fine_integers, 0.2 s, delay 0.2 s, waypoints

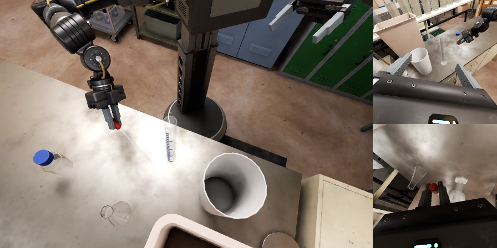R 315 -543 170, 65 -9 -75, -45 76 -48, 17. L 395 -55 462, 28 -88 -38, -92 -13 -38, 110. Camera 662 -470 753, -40 23 -89, 39 92 6
31546,-54274,17046,-8160,23325,-4236,1733,39504,-5469,46199,15259,-16984,14036,11000

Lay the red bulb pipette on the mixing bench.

24085,-53259,8886,-1010,24382,-548,1301,39409,-5432,46303,15183,-17071,14093,11000
